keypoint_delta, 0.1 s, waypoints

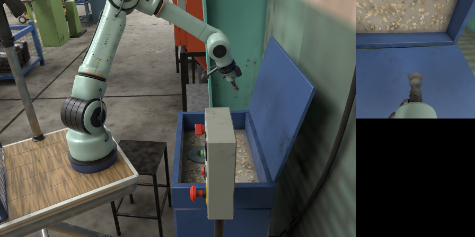R 202 509 1110, 38 92 12, -22 -3 97, 40. Camera 1637, -3 49 87, 100 5 0

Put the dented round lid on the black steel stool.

R478539508487506495484507495
